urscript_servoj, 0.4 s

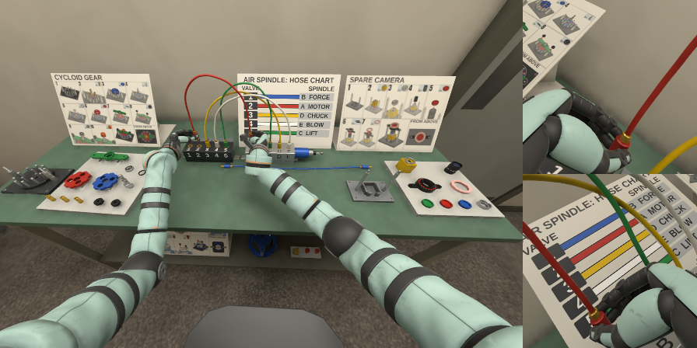R joints 61 0 -36 59 -19 -58 165, 705 71 119, 74 63 -26, 65 -76 0, 11, tips 10 26 105, 18 49 105, 3 50 106. L joints 37 12 17 83 31 -41 76, 702 295 119, 75 -61 -25, -63 -77 -3, 11, tips 13 -27 104, 18 -50 105, 3 -50 105. Torso joints 241. Base. Camera 145 5 516, 67 3 -74, 5 -100 -1
servoj([1.0583, -0.0045, -0.6295, 1.0254, -0.3289, -1.0074, 2.8746]) # right
rq_move(221) # right
set_thumb([0.010, 0.026, 0.105]) # right
set_index([0.018, 0.049, 0.105]) # right
set_middle([0.003, 0.050, 0.106]) # right
servoj([0.6372, 0.2117, 0.2882, 1.4490, 0.5417, -0.7078, 1.3203]) # left
rq_move(221) # left
set_thumb([0.013, -0.027, 0.104]) # left
set_index([0.018, -0.050, 0.105]) # left
set_middle([0.003, -0.050, 0.105]) # left
set_torso([0.241])
set_base([0.000, 0.000, 0.0000])

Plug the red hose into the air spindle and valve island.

servoj([1.0546, -0.0008, -0.6286, 1.0332, -0.3259, -1.0091, 2.8702]) # right
rq_move(255) # right
set_thumb([0.012, 0.040, 0.101]) # right
set_index([0.018, 0.040, 0.102]) # right
set_middle([0.003, 0.044, 0.103]) # right
servoj([0.6385, 0.2091, 0.2880, 1.4482, 0.5380, -0.7075, 1.3208]) # left
rq_move(255) # left
set_thumb([0.014, -0.038, 0.101]) # left
set_index([0.017, -0.043, 0.103]) # left
set_middle([0.004, -0.045, 0.103]) # left
set_base([0.000, 0.000, -0.0004])
